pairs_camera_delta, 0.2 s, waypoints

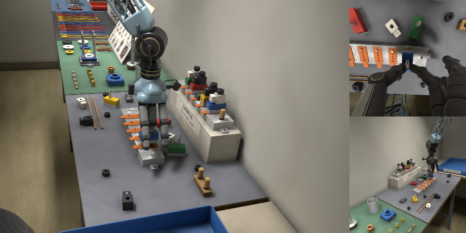R -90 34 1138, -9 88 47, 33 47 -82, 6, tips 0 -14 176, 30 95 176, 0 15 179, -30 105 172. Camera 681, 9 -88 -47

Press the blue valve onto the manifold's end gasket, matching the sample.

position x=-1 y=+4 z=+2 rotation rx=-0.2 ry=+0.0 rz=-0.2 grip=-6 thumb thumb_x=+0 thumb_y=+28 thumb_z=-16 index index_x=+0 index_y=+0 index_z=+0 middle middle_x=+0 middle_y=-43 middle_z=-27 ring ring_x=+0 ring_y=+0 ring_z=+0
